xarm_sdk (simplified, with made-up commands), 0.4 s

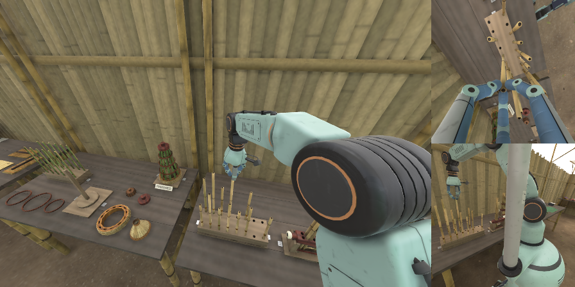R 510 234 390, 0 0 -100, -59 81 0, 9, tips 0 -12 147, 11 6 147, -12 7 147. Base. Head 11 34. Camera 58 227 854, 82 16 -56, 19 -98 0
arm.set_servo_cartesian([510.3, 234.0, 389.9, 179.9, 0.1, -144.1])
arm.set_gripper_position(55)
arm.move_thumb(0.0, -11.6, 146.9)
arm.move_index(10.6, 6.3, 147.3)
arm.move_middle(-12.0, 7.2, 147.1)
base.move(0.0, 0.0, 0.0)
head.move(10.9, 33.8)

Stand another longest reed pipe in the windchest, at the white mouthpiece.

arm.set_servo_cartesian([507.5, 229.4, 449.6, 179.9, 0.1, -144.1])
arm.set_gripper_position(31)
arm.move_thumb(0.0, 7.0, 135.6)
arm.move_index(-13.2, -7.4, 129.7)
arm.move_middle(10.8, -6.4, 130.4)
